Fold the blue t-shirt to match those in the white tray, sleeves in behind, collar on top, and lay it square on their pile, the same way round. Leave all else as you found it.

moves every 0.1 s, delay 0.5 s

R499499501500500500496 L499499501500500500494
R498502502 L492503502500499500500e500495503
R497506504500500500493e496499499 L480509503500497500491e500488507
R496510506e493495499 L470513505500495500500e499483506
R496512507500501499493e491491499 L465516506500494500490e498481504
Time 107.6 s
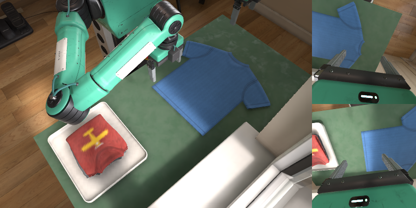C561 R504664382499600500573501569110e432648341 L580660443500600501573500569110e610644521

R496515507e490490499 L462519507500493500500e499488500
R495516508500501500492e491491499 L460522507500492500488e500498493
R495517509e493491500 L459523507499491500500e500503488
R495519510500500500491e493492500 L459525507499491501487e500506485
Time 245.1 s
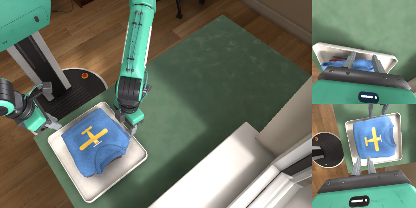C561 R416670335524596512564494423018e314614302 L467702346484598487564500424052e486611439

L495496497
L495497498
L496497498
L496497498
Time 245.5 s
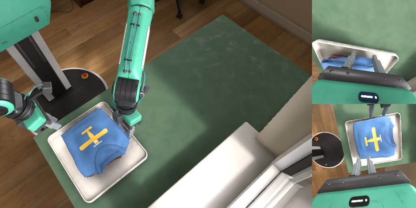C561 R416670335524596512564494423018e314614302 L465702344484598487564500424052e485611437

L497498499
L498498500
hold
hold
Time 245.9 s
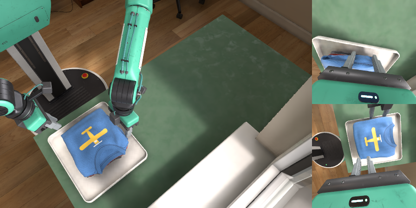C561 R416670335524596512564494423018e314614302 L463700342485598487564500424052e484610436

hold
hold
L501500503500500501500
L503500505
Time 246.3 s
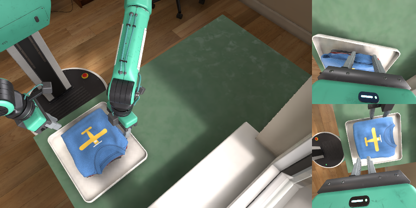C561 R416670335524596512564494423018e314614302 L463700342485598487564500424052e483610435

L505498506
L505494507
L506489508499499500500
L506484508
L505478506500500500500e501489505
L503473504e499486503
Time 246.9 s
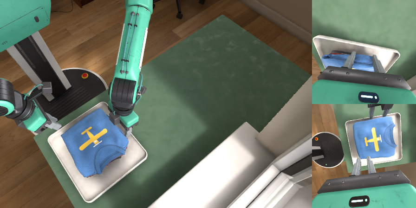C561 R416670335524596512564494423018e314614302 L464700343484598487564501424052e484610437

L501469502e498484503
L498466500
L496465498
L495467497
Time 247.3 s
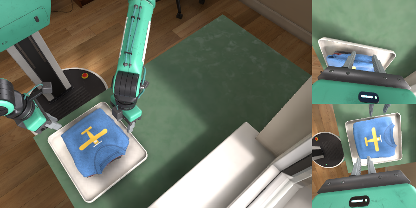C561 R416670335524596512564494423018e314614302 L467694346484598486565500424052e486607441

L495471496
L495477497e495490496
L497484498
L498489499
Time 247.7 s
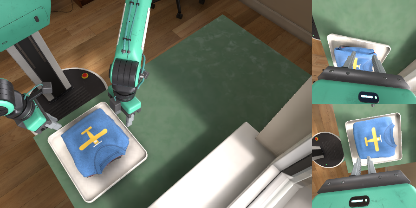C561 R416670335524596512564494423018e314614302 L466680346484598486565500424052e485599443

hold
L499498501
hold
hold
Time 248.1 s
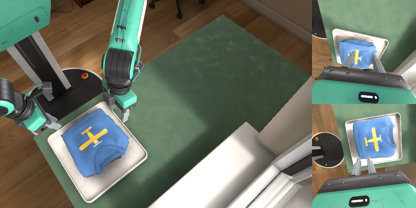C561 R416670335524596512564494423018e314614302 L465670344484598486565500424052e484594442

hold
R496496501500500500509 L499496507500500500506
R493492502500500500522 L498493514500500500514
R491489502e493494500 L498489520
R490489503500500500515e492494500 L497488523500500500510
R489487502e491495500 L497488525
